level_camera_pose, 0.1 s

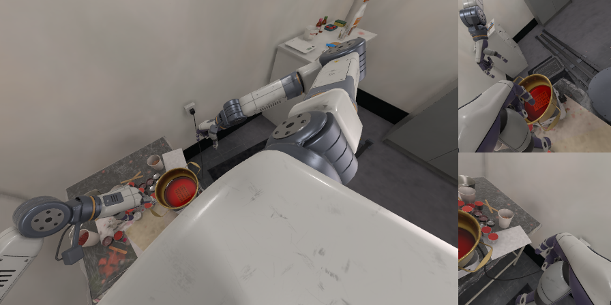R -102 563 401, -13 97 -22, -85 0 53, 55, tips 15 0 124, 15 94 125, 6 44 74, -10 40 66, -21 39 59. L -288 529 107, 0 100 0, -80 0 -60, 42, tips 15 -7 124, 15 -86 125, 6 -44 74, -10 -40 66, -22 -39 59. Base. Camera 764, 0 85 53, 100 0 0
R474641350487597478415500553055t500500500i500500500m500500500r500500500l500500500 L428632277500600500420500440042t500500500i500500500m500500500r500500500l500500500 B500500500

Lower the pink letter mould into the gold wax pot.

done
